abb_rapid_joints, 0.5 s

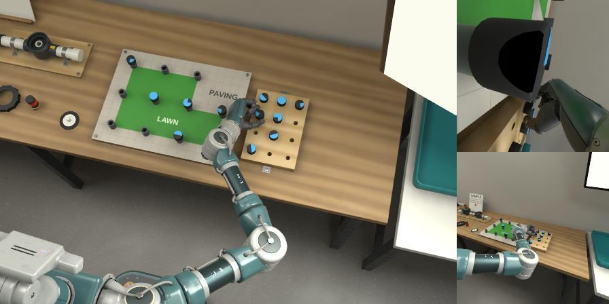R joints 55 44 -69 87 4 -58 11, 701 -281 45, 42 -71 -56, 86 51 0, 20, tips 15 23 124, 15 71 126, 6 43 74, -10 40 66, -22 39 60. Torso joints 646. Base. Camera 85 -434 1489, 31 14 -94, 24 -97 -6
MoveAbsJ [55.5,44.3,-69.1,87.4,4.2,-58.1,11.3], vmax, fine, tool0;
g_MoveTo 19.7;
Set_thumb [15.1,22.6,124.0];
Set_index [15.2,71.1,125.5];
Set_middle [6.1,43.4,73.9];
Set_ring [-9.8,40.2,66.0];
Set_little [-21.6,38.7,59.6];
Set_torso [646.4];
Set_base [0.0,0.0,0.0];

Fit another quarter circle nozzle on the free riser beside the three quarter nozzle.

MoveAbsJ [55.2,44.1,-69.1,87.1,3.9,-57.9,11.5], vmax, fine, tool0;
g_MoveTo 10.4;
Set_thumb [15.1,29.5,124.0];
Set_index [15.3,62.9,125.1];
Set_middle [5.7,43.7,73.8];
Set_little [-21.4,38.6,59.7];
Set_base [-0.1,-0.2,0.0];
